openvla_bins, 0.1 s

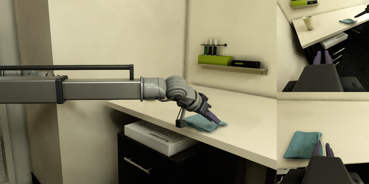R 269 99 845, 66 46 59, 55 23 -80, 20. L -267 14 1107, 87 41 29, 21 21 -95, 13. Camera 1068, 0 -98 -22

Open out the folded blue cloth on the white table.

129 132 132 124 125 134 63 128 128 128 128 128 128 42
